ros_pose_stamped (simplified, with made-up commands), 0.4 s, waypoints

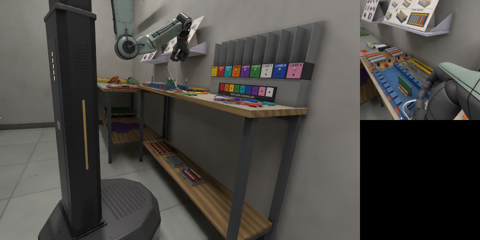R 483 66 1044, -12 49 -87, 97 24 1, 0, tips 23 45 129, 25 62 131, 8 54 76, -14 52 67. Base. Camera -310 -827 934, 69 69 -23, 72 -69 7
pose: {position: {x: 0.4834, y: 0.0658, z: 1.0437}, orientation: {x: -0.594, y: -0.762, z: -0.162, w: 0.202}}
gripper: {position: 0.0000}
thumb: {thumb_x: 0.0232, thumb_y: 0.0454, thumb_z: 0.1290}
index: {index_x: 0.0253, index_y: 0.0618, index_z: 0.1312}
middle: {middle_x: 0.0083, middle_y: 0.0541, middle_z: 0.0756}
ring: {ring_x: -0.0135, ring_y: 0.0522, ring_z: 0.0670}
base: {forward: 0.0000, left: 0.0000, turn_left: 0.000}

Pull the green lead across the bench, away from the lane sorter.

pose: {position: {x: 0.5109, y: 0.0419, z: 1.1101}, orientation: {x: -0.610, y: -0.749, z: -0.166, w: 0.199}}
thumb: {thumb_x: 0.0233, thumb_y: 0.0516, thumb_z: 0.1259}
index: {index_x: 0.0266, index_y: 0.0553, index_z: 0.1271}
middle: {middle_x: 0.0083, middle_y: 0.0541, middle_z: 0.0755}
ring: {ring_x: -0.0135, ring_y: 0.0522, ring_z: 0.0669}
base: {forward: -0.0002, left: 0.0000, turn_left: 0.000}
